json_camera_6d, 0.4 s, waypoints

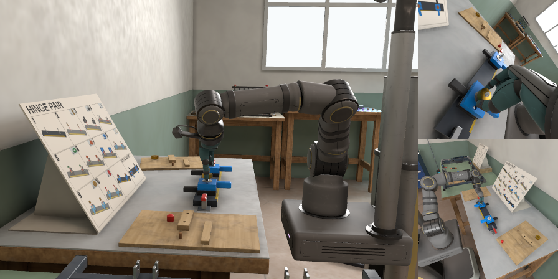R -7 93 1025, -2 99 17, 10 -16 98, 13, tips 11 21 104, 13 54 106, 5 38 53. Base. Camera 327, 2 -99 -17
{"arm": {"position": [-0.007, 0.093, 1.025], "rotation": [-0.994, -0.041, 0.099, 0.104, -0.162, 0.981], "gripper": 0.013, "thumb": [0.011, 0.021, 0.104], "index": [0.013, 0.054, 0.106], "middle": [0.005, 0.038, 0.053]}, "base": [0.000, 0.000, 0.000]}

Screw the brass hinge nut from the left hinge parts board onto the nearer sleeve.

{"arm": {"position": [-0.007, 0.094, 1.024], "rotation": [-0.971, -0.059, 0.233, 0.239, -0.149, 0.959], "gripper": 0.000, "thumb": [0.014, 0.033, 0.102], "index": [0.015, 0.043, 0.102], "middle": [0.005, 0.038, 0.053]}, "base": [0.000, 0.000, 0.000]}
